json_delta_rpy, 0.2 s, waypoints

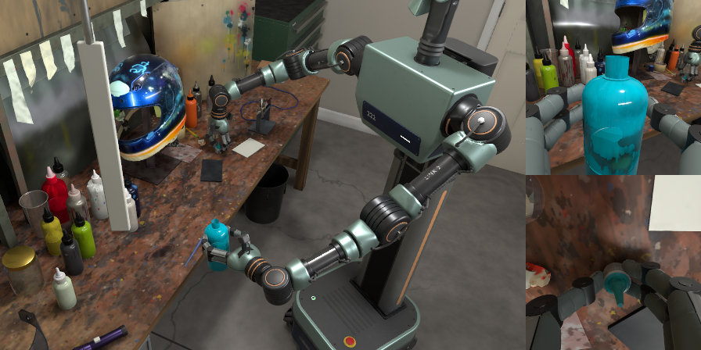R 342 -626 772, 0 0 -100, -42 91 0, 15, tips 0 -15 144, 12 16 146, -12 17 146. L 655 -43 946, 16 -98 -10, -99 -16 0, 55, tips 0 37 145, 12 -34 146, -12 -34 146. Camera 1066 714 1845, -46 -64 -62, -84 53 7

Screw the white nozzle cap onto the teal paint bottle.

{"right": {"position": {"x": 0.3, "y": 0.1, "z": 17.6}, "grip": 0.00, "thumb": {"thumb_x": 0.0, "thumb_y": 30.0, "thumb_z": -17.0}, "index": {"index_x": 0.0, "index_y": -25.8, "index_z": -12.1}, "middle": {"middle_x": 0.0, "middle_y": -26.3, "middle_z": -12.3}}, "left": {"position": {"x": -0.1, "y": 0.0, "z": 0.3}, "grip": 0.31, "thumb": {"thumb_x": 0.0, "thumb_y": -28.0, "thumb_z": -7.7}, "index": {"index_x": 0.0, "index_y": 21.9, "index_z": -5.7}, "middle": {"middle_x": 0.0, "middle_y": 22.0, "middle_z": -5.7}}}
